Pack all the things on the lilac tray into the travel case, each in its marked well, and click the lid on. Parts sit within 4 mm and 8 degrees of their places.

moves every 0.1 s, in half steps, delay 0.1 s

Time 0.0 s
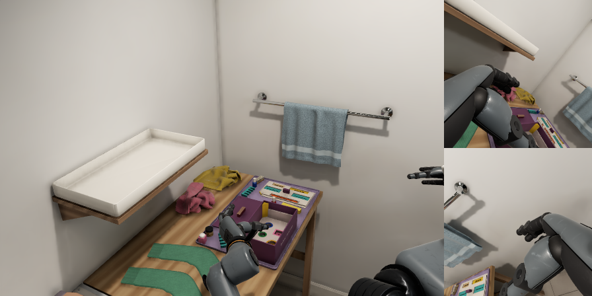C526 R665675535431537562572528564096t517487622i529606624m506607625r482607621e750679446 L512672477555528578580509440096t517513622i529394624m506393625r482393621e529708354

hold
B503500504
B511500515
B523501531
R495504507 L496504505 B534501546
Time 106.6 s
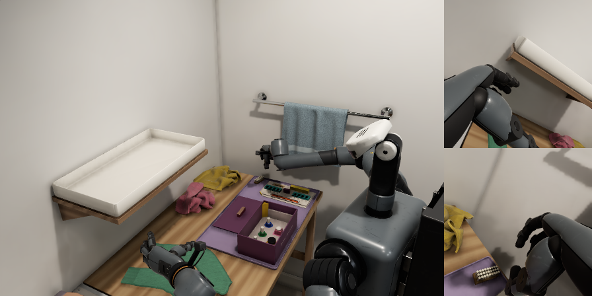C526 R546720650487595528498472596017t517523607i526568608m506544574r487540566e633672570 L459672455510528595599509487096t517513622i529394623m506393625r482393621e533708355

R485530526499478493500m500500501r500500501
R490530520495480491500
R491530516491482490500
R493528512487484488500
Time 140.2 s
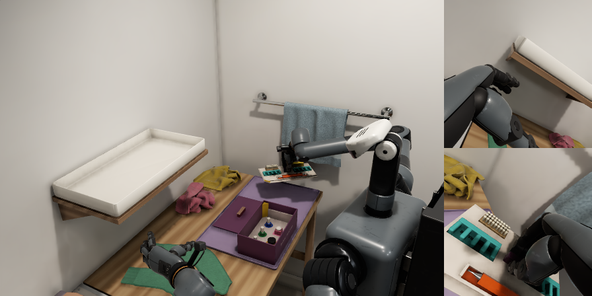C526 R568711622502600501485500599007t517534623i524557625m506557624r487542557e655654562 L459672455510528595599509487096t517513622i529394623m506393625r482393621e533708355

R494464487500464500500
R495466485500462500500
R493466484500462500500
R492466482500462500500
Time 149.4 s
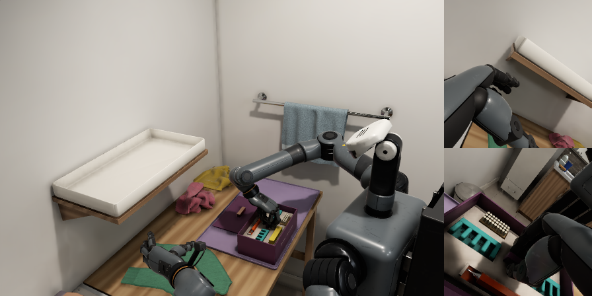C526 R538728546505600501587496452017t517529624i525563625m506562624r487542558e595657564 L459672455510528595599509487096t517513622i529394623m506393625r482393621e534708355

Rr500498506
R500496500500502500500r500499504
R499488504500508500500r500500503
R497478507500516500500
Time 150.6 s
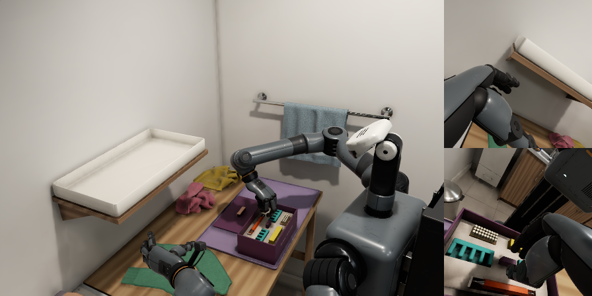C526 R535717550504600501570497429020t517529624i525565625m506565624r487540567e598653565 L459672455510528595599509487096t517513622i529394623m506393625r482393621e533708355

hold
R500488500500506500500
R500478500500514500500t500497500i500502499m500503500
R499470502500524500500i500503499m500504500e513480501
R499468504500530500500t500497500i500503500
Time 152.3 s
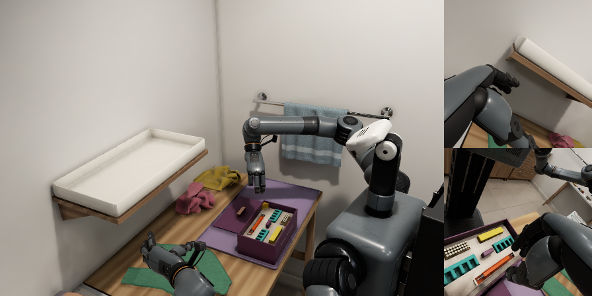C526 R529695560504600500493500400027t517525624i525568625m506569624r487540567e610643566 L459672455510528595599509487096t517513622i529394623m506393625r482393621e534708355

R481496531501536503500
R481500531502536501500e507492499
R481506531500536500500e505492498
R481508531499536502500
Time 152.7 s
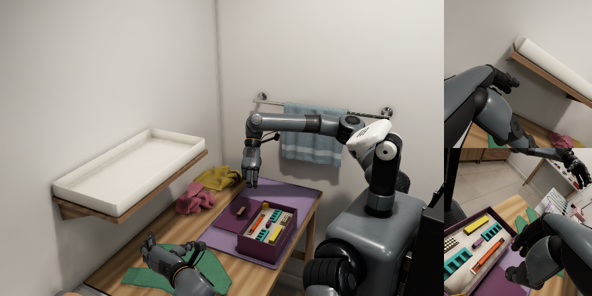C526 R525695567504600500466501406027t517525624i525568625m506569624r487540567e612643566 L459672455510528595599509487096t517513622i529394623m506393625r482393621e533708355

R482512529502536501500
R484516528502536501500
R485518526501536503500
R486520525501536503500
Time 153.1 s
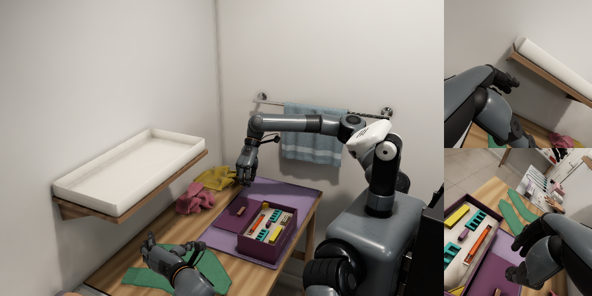C526 R521697573503600499441502419027t517525624i525568625m506569624r487540567e613643566 L459672455510528595599509487096t517513622i529394623m506393625r482393621e533708355

R487524523502536501500
R487528523500536500500e509496499
R487528521500536500500
R490528520502536501500
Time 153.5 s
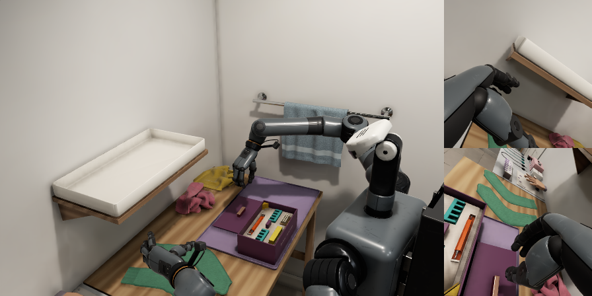C526 R518703578503600499421502438027t517525624i525568625m506569624r487540567e616643567 L459672455510528595599509487096t517513622i529394623m506393625r482393621e533708355

R491530516501534503500
R491532516501536503500
R491532516502536501500
R491532512502536501500e501486496
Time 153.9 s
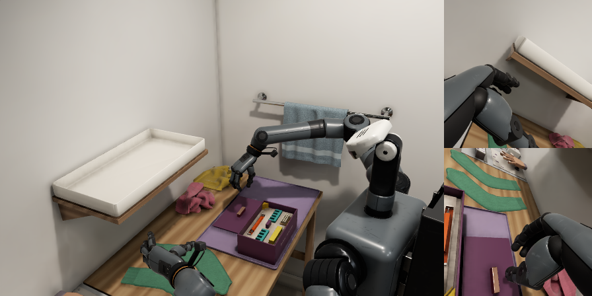C526 R516709583502600499407502462027t517525624i525568625m506569624r487540567e618643567 L459672455510528595599509487096t517513622i529394623m506393625r482393621e533708355

R494536510500536500500
R494534509500536500500
R494536509502536501500
R495536507502536501500
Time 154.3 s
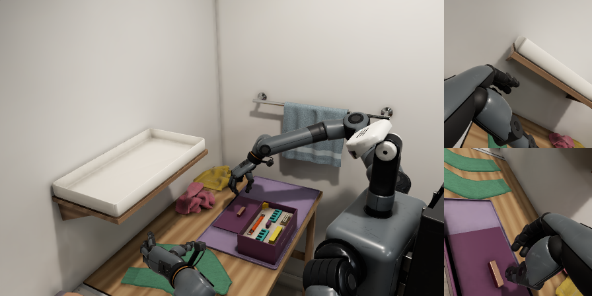C526 R514717585503600499401503489027t517525624i525568625m506569624r487540567e618640566 L459672455510528595599509487096t517513622i529394623m506393625r482393621e533708355

R498536506499536502500
R498536506499538502500
R499536504502538501500e486496497
R497534503502536501500e501524509
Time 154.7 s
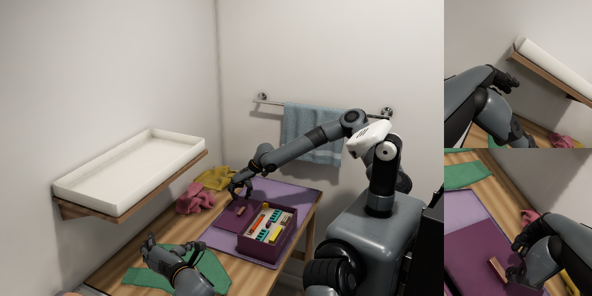C526 R514725587502600499401502517027t517525624i525568625m506569624r487540567e615636564 L459672455510528595599509487096t517513622i529394623m506393625r482393621e533708355

R499536502499536502500
R499532504499534502500
R499524502501526503500
R500516500501518503500
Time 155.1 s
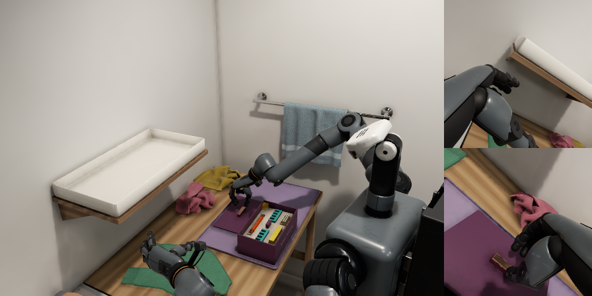C526 R513732587502600500409501542027t517525624i525568625m506569624r487540567e614642566 L459672455510528595599509487096t517513622i529394623m506393625r482393621e533708355

R500508500
R499502502500502500500
hold
hold
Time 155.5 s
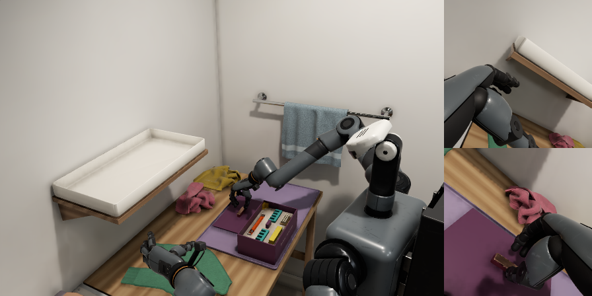C526 R513735587501600500413500549027t517525624i525568625m506569624r487540567e614644567 L459672455510528595599509487096t517513622i529394623m506393625r482393621e533708355

R500516500
R502532501
R502536501
R500530500
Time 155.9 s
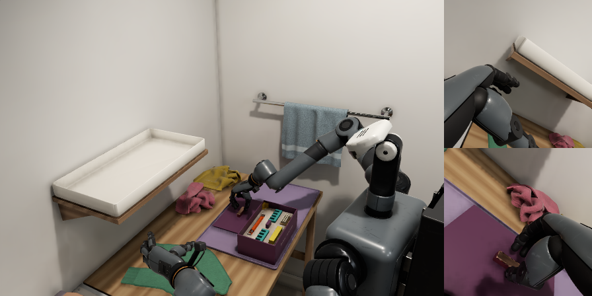C526 R513738587501600500413501549027t517525624i525568625m506569624r487540567e614647567 L459672454510528595599509487096t517513622i529394623m506393625r482393621e533708355

R500516500
hold
R500500500500500500500
Rt500504500i500497500m500498500
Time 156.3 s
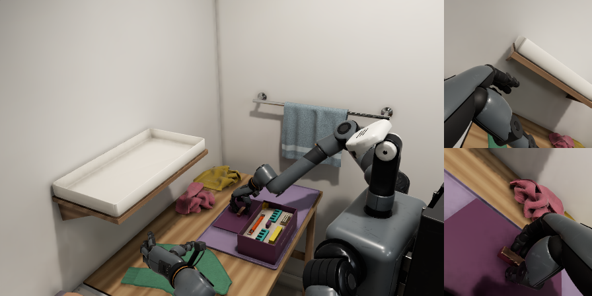C526 R513742588501600500413500549027t517525624i525568625m506569624r487540567e613649568 L459672455510528595599509487096t517513622i529394623m506393625r482393621e533708355

R500500500t500506500i499494500m500496500
Rm500496500
Rt500505500i499494500m500496500
Rt500504500i499494500m500496500
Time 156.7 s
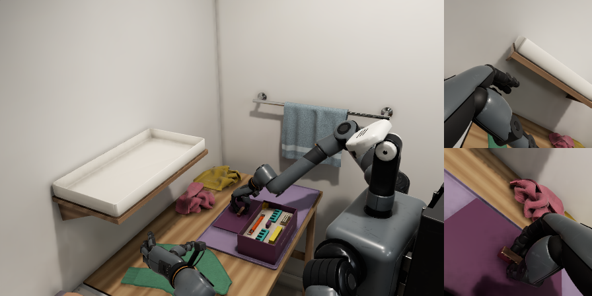C526 R513742588501600500413501549017t517530624i525563625m506565624r487540567e613649568 L459672455510528595599509487096t517513622i529394623m506393625r482393621e533708355

Rt500504500i499494500m500496500
Rt500499500i500499499m500495500
Rm500495500
Rt500503499i500496499m500500499
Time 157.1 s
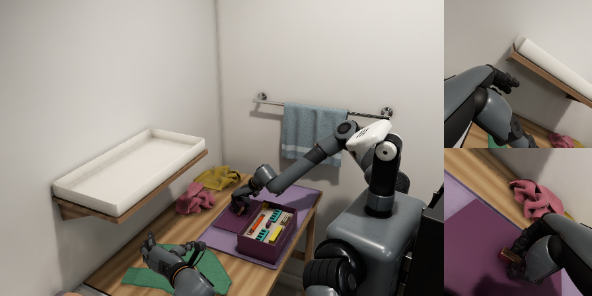C526 R513742588501600500413501549014t516530624i525561625m506561625r487540567e613649568 L459672455510528595599509487096t517513622i529394623m506393625r482393621e533708355

Rt501511498i499493499m500499499r500500499
Rt502517495i499491498m500497498r500500497
Rt502519494i499490497m500494498
R500498500i499489496r500500497
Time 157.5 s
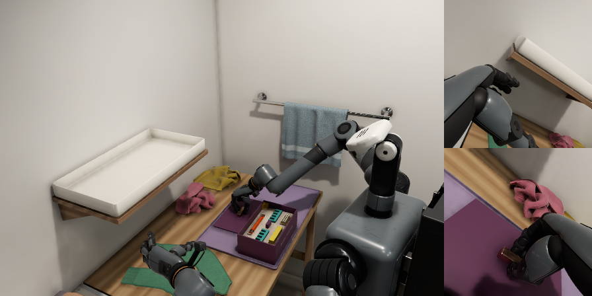C526 R513742587501600500413501549011t516532624i525560625m506561624r487540565e613649568 L459672455510528595599509487096t517513622i529394623m506393625r482393621e533708355

R500484500m500494497r500500497
R500470500r500500497e500472494
R500466500r500500497e499470493
R501470498e504478495
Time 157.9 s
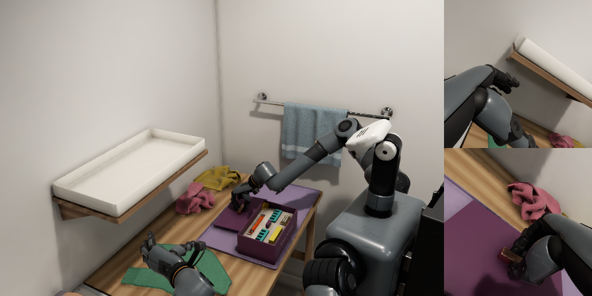C526 R513738588501600500413501549011t516533624i525559625m506561624r487540561e613647567 L459672455510528595599509487096t517513622i529394623m506393625r482393621e533708355

R501482498r500500497e503488497
Re500498500
hold
Rt503517495r500501499
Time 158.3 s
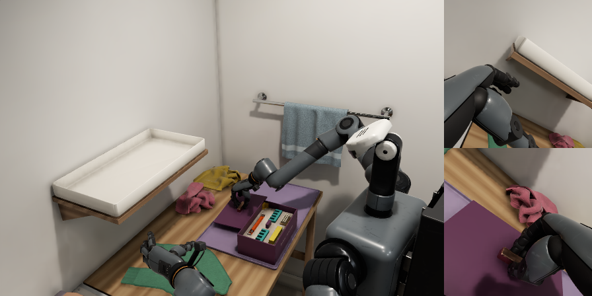C526 R513736587501600500413501549011t516533624i525559625m506561624r487540558e614644567 L459672455510528595599509487096t517513622i529394623m506393625r482393621e534708355

R500496500
R500488500e498490499 L500490500e498492499
R500472500i499489496m500494498r500501499e498474499 L500474500e498474499
R500458500e500460500 L501458498e498460499
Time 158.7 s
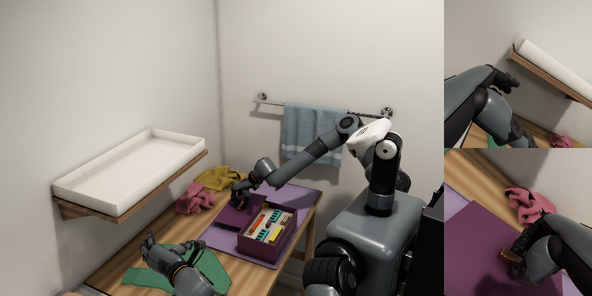C526 R513734587501600500413501549011t516533624i525559625m506561624r487541558e614643567 L459670455510528595599509487096t517513622i529394623m506393625r482393621e533708355

R500448500e501454498 L503448499e496454499
R503448499e503454499 L503450499e496456500
R500454500e500458500 L500458500e498458499
R500462500e498462499 L500462500e502462501
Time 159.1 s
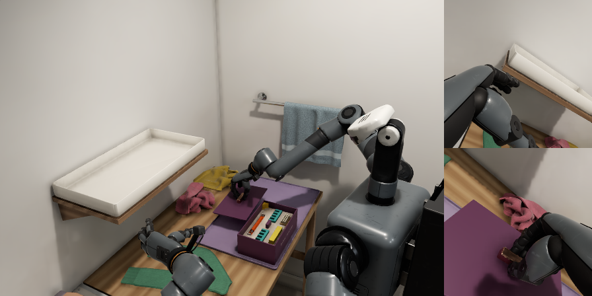C526 R513723587501600500413501549011t516533624i525559625m506561624r487542557e614634566 L459660455510528595599509486096t517513622i529394623m506393625r482393621e533698354

R500470500e497466501 L500470500e506466502
R500482500e497476501 L500482500e507476503
Re497492501
hold
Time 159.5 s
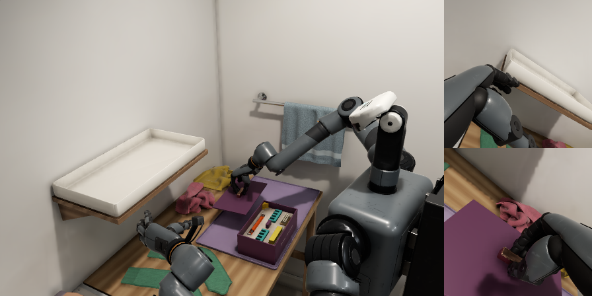C526 R513718588501600500413501549011t516533624i525559625m506561624r487542557e614626567 L459654455510528595599509486096t517513622i529394623m506393625r482393621e533691355

hold
R501496498
hold
R505482493
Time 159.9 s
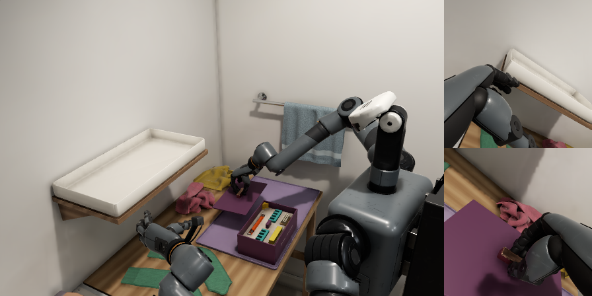C526 R513718587501600500413501549011t516533624i525559625m506561624r487542557e614627567 L459655455510528595599509487096t517513622i529394623m506393625r482393621e533691355

R510464487
R522454466
R538458438501502503500
R550468419501504503500t504517495i499488496r500501500
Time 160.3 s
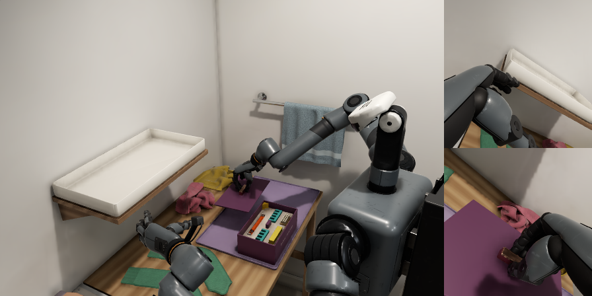C526 R517711582500600500413500550011t516533624i525559625m506561624r487542557e618623566 L458655455510528595599509486096t517513622i529394623m506393625r482393621e533691355

R555482412501504503500e555492496
R555496410501502503500e545500496
R555506410501502503500e542504497
R551518415
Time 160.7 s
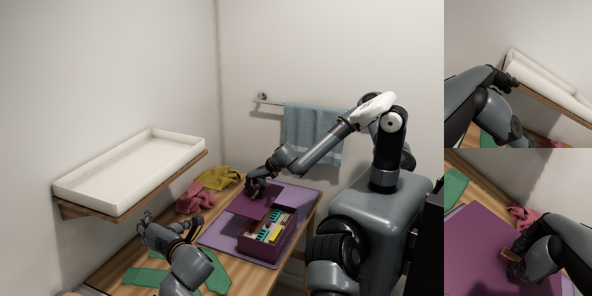C526 R528708563498600502415497552011t517532624i525559625m506560624r486543557e631622566 L459654455511528595599509486096t517513622i529394623m506393625r482393621e533691355

R548530422499502502500
R536534443
R520534467
R508524486500500500500
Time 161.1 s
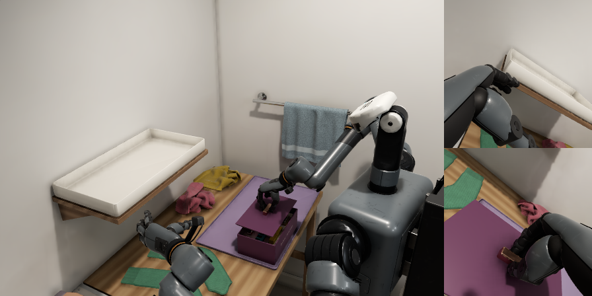C526 R537714548496600503415495553011t517532624i525559625m506560624r486543557e635626566 L459654455510528595599509486096t517513622i529394623m506393625r482393621e533691355

R501510496
hold
hold
R500504500500498500500
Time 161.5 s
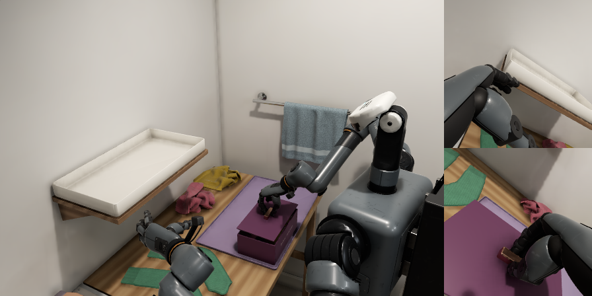C526 R537716547496600503415495553011t517532624i525559625m506560624r486543557e634628567 L459654455510528595599509487096t517513622i529394623m506393625r482393621e533691355

R499510502501496498500
R499512502
R500508500
R502504494
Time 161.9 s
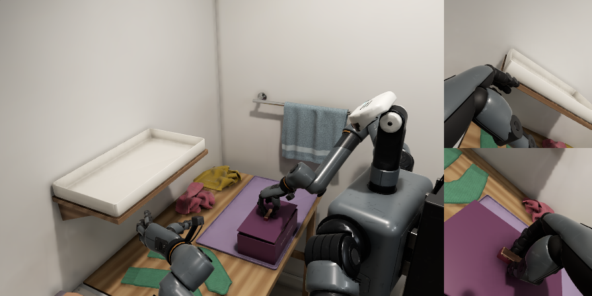C526 R537718548497600503414495552011t517532624i525559625m506560624r486543557e634629567 L459654455510528595599509487096t517513622i529394623m506393625r482393621e533691355

R504502491
R501504492498500499500
R499506497494500498500
R499508502
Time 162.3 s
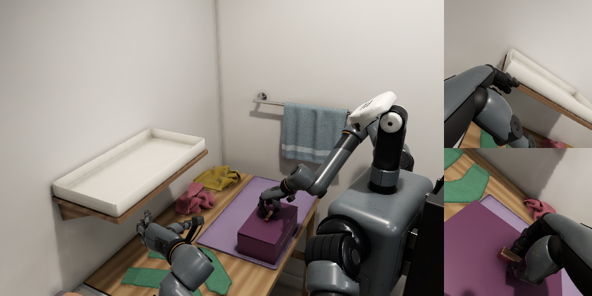C526 R537720546497600502414496552011t517532624i525559625m506560624r486543557e633630568 L459654455510528595599509487096t517513622i529394623m506393625r482393621e533691355

R499508504497500497500
hold
R501502503500500500500
hold
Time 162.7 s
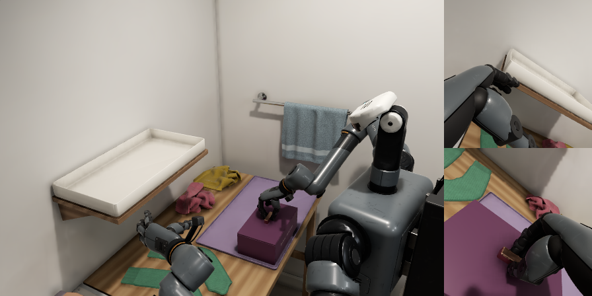C526 R537721547499600500414499552011t517532624i525559625m506560624r486543557e632630568 L459654455510528595599509487096t517513622i529394623m506393625r482393621e533691355

hold
R500512500e491500501
R500522500
R502530501t503516495i499487496m500496499
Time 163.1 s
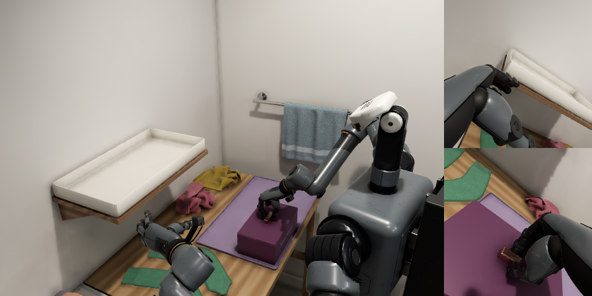C526 R537721547498600501414498551011t516532624i525559625m506560624r486543557e632630568 L459654454510528595599509487096t517513622i529394623m506393625r482393621e533691355

R502538501t502517494i499490496m500494497
R501538503
R503536503
R503524503
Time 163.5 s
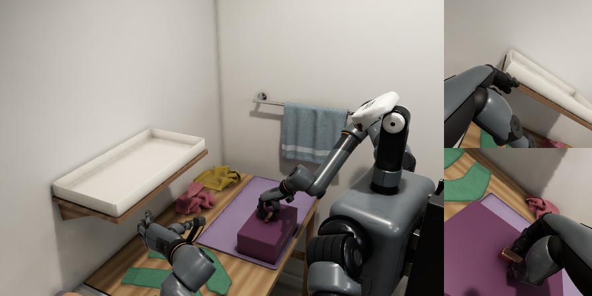C526 R537721546497600500414498551011t516532623i525559625m506560624r486543557e631630568 L460654454510528595599509486096t517513622i529394623m506393625r482393621e533691355

R503512503
R503500503
R501492503
R502490501
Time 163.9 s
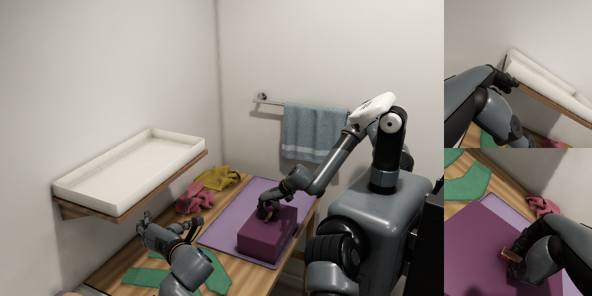C526 R537721547499600500414499552011t516532623i525559625m506560624r486543557e632630568 L458655455510528595599509487096t517513622i529394623m506393625r482393621e533691355

hold
hold
L502500501
hold
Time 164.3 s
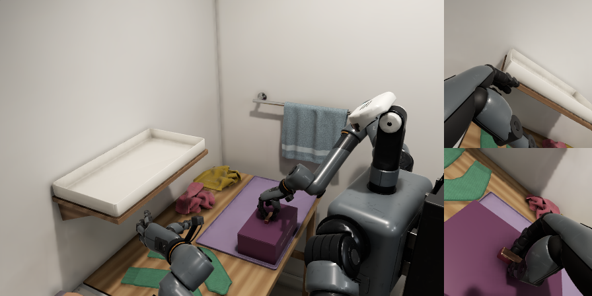C526 R537721547499600500414499552011t516532623i525559625m506560624r486543557e632630568 L459654455510528595599509487096t517513622i529394623m506393625r482393621e533691355

L501500496
R500496500 L501500496
R500498500t502515496i499491497m500495498
R500498500t501506498i500496499m500498499
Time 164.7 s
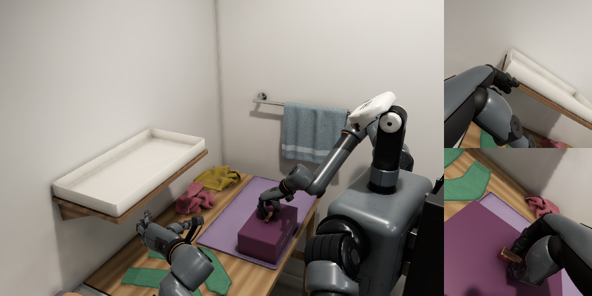C526 R537721547498600500414498552011t516532623i525559625m506560624r486543557e632630568 L459654455510528595599509487096t517513622i529394623m506393625r482393621e533691355

Rt500499500i500501500m500501500
Ri500501500
Rt500499500i500502500m500502500
Rt500499500i500503500m500503500
Rt500496500i501505500m500505500
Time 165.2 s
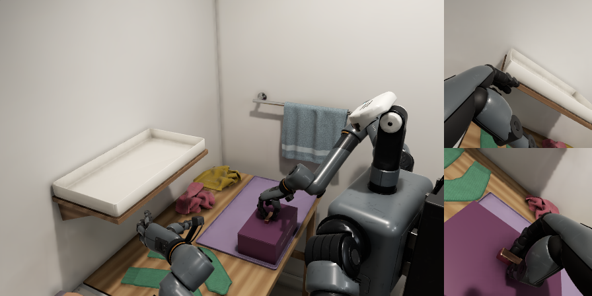C526 R537721547498600500414498552015t516529624i525561625m506562624r486543557e632630568 L459654455510528595599509486096t517513622i529394623m506393625r482393621e533691355

Ri501506500r500499504
Rt501498500r500497506
Rr500497507
Rm500501501r500499505
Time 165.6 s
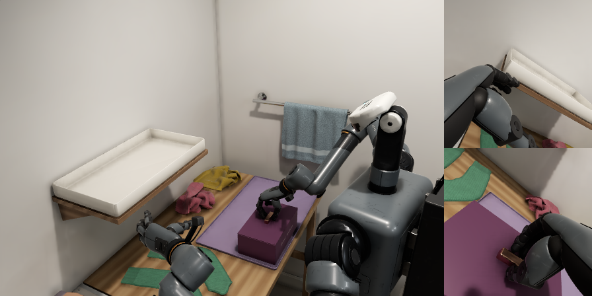C526 R537721547498600500414498552024t516526624i525567625m506566624r487541561e632630568 L459655455510528595599509487096t517513622i529394623m506393625r482393621e533691355

Rr500500504e506512502
Re516534504
R500500500r500500502e521542506
Re524548505
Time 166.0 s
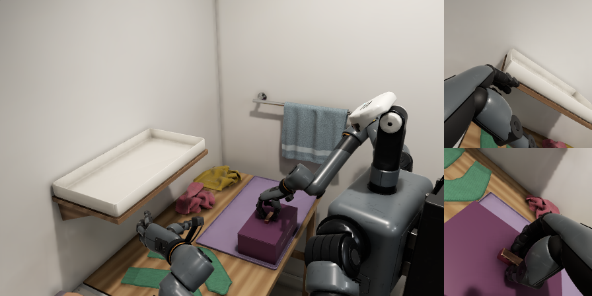C526 R537721547499600500414499552024t517527624i525567625m506567625r487540566e634633568 L459655455510528595599509487096t517513622i529394623m506393625r482393621e533691355

Re521550502
Re519546501
Re519544501
Re516550498
